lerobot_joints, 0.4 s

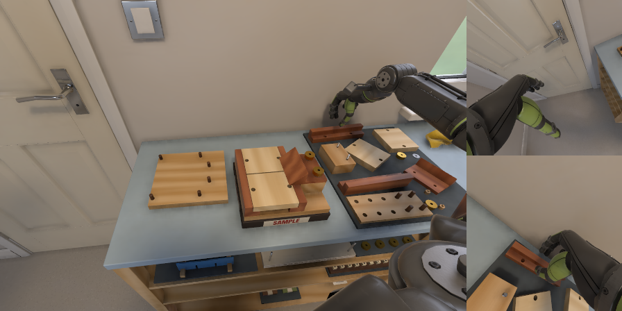R joints 63 84 -60 70 86 -53 1, 484 -641 103, 4 -1 -100, 96 -26 5, 30, tips 15 24 124, 24 69 125, 6 69 125, -10 40 66, -21 39 60. L joints 109 64 -72 102 83 -93 36, 479 327 318, 0 0 -100, -100 0 0, 96, tips 15 12 123, 21 -106 124, 4 -106 125, -13 -107 122, -28 -104 102. Torso joints 340. Base. Camera 95 -38 513, 65 -33 -69, -45 -89 0
{"right_j1.pos": 63.3, "right_j2.pos": 83.5, "right_j3.pos": -59.7, "right_j4.pos": 69.8, "right_j5.pos": 85.6, "right_j6.pos": -52.8, "right_j7.pos": 0.5, "right_grip.pos": 31, "right_thumb_x.pos": 15.0, "right_thumb_y.pos": 24.4, "right_thumb_z.pos": 124.3, "right_index_x.pos": 23.8, "right_index_y.pos": 69.1, "right_index_z.pos": 125.2, "right_middle_x.pos": 6.5, "right_middle_y.pos": 69.1, "right_middle_z.pos": 125.0, "right_ring_x.pos": -9.7, "right_ring_y.pos": 40.3, "right_ring_z.pos": 66.2, "right_little_x.pos": -21.4, "right_little_y.pos": 39.3, "right_little_z.pos": 59.9, "left_j1.pos": 108.6, "left_j2.pos": 64.5, "left_j3.pos": -71.6, "left_j4.pos": 101.7, "left_j5.pos": 82.6, "left_j6.pos": -93.2, "left_j7.pos": 35.7, "left_grip.pos": 100, "left_thumb_x.pos": 15.1, "left_thumb_y.pos": 12.0, "left_thumb_z.pos": 123.1, "left_index_x.pos": 21.1, "left_index_y.pos": -105.7, "left_index_z.pos": 124.2, "left_middle_x.pos": 4.0, "left_middle_y.pos": -106.2, "left_middle_z.pos": 125.3, "left_ring_x.pos": -12.5, "left_ring_y.pos": -106.9, "left_ring_z.pos": 121.5, "left_little_x.pos": -28.1, "left_little_y.pos": -104.4, "left_little_z.pos": 102.2, "t1.pos": 339.7, "forward.pos": 0.0, "left.pos": 0.0, "turn_left.pos": 0.0}

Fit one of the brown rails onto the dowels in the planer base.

{"right_j1.pos": 62.8, "right_j2.pos": 77.3, "right_j3.pos": -58.9, "right_j4.pos": 55.7, "right_j5.pos": 88.1, "right_j6.pos": -51.5, "right_j7.pos": -9.1, "right_grip.pos": 31, "right_thumb_x.pos": 15.4, "right_thumb_y.pos": 24.8, "right_thumb_z.pos": 124.3, "right_index_x.pos": 23.8, "right_index_y.pos": 69.3, "right_index_z.pos": 125.3, "right_middle_x.pos": 6.5, "right_middle_y.pos": 69.3, "right_middle_z.pos": 125.0, "right_ring_x.pos": -9.3, "right_ring_y.pos": 39.9, "right_ring_z.pos": 65.8, "right_little_x.pos": -21.2, "right_little_y.pos": 39.3, "right_little_z.pos": 59.9, "left_j1.pos": 108.6, "left_j2.pos": 64.5, "left_j3.pos": -71.6, "left_j4.pos": 101.7, "left_j5.pos": 82.6, "left_j6.pos": -93.3, "left_j7.pos": 35.7, "left_grip.pos": 100, "left_thumb_x.pos": 15.1, "left_thumb_y.pos": 12.0, "left_thumb_z.pos": 123.1, "left_index_x.pos": 21.1, "left_index_y.pos": -105.7, "left_index_z.pos": 124.2, "left_middle_x.pos": 4.0, "left_middle_y.pos": -106.2, "left_middle_z.pos": 125.3, "left_ring_x.pos": -12.5, "left_ring_y.pos": -106.9, "left_ring_z.pos": 121.5, "left_little_x.pos": -28.1, "left_little_y.pos": -104.4, "left_little_z.pos": 102.2, "t1.pos": 339.7, "forward.pos": -0.1, "left.pos": 0.0, "turn_left.pos": 0.0}
